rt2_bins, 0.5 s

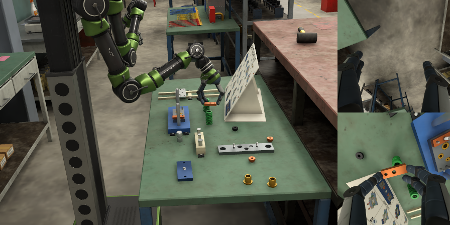R 531 -51 117, 0 0 -100, -92 39 0, 46, tips 0 -33 146, 12 35 147, -12 26 146. L 99 621 254, -6 15 -99, -91 39 12, 126, tips 0 75 145, 12 -74 147, -12 -74 147. Base. Camera 417 -1702 822, -5 91 -41, 100 2 -6

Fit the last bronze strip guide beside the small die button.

0 127 128 128 128 128 128 188 128 128 128 128 127 127 128 127 128 127 128 128 128 128 128 0 128 128 128 128 128 128 128 128 128 94 171 128
